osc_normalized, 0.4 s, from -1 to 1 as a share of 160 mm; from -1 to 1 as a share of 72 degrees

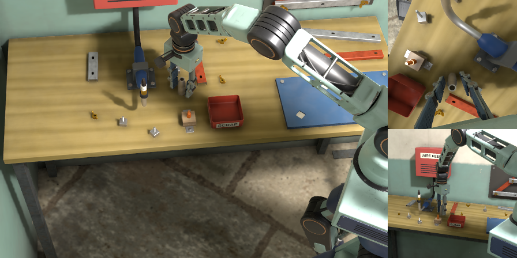R 626 -161 831, 0 0 -100, 97 -23 0, 44. Camera 192 936 2342, 19 -53 -83, -92 -39 4

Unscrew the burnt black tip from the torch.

[0.003, 0.002, 0.438, 0.000, -0.002, -0.023, 0.36]
